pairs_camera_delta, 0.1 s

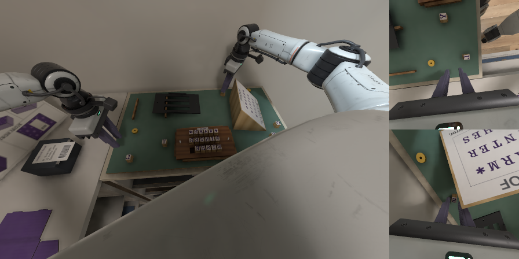R 164 -225 704, -13 50 86, -54 69 -49, 26. L -297 41 493, 0 57 82, 8 82 -57, 29. Base. Head -28 55. Camera 512, 0 -57 -82

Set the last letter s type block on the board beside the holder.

R: position x=+0 y=+1 z=+2 rotation rx=-0.5 ry=+0.8 rz=-0.6 | base forward=+0 left=+0 turn_left=+0.0 | head pan=+0.1 tilt=+0.0
